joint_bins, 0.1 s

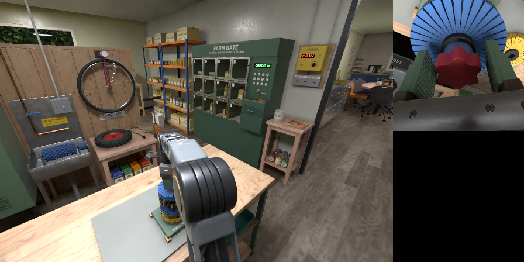R joints 18 18 89 0 73 121, 497 -144 228, 0 1 -100, 66 -76 -1, 60. Torso joints 429. Base. Camera 12 109 691, 72 -57 -40, -62 -78 0

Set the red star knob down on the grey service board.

128 128 128 128 128 130 82 128 128 128 128
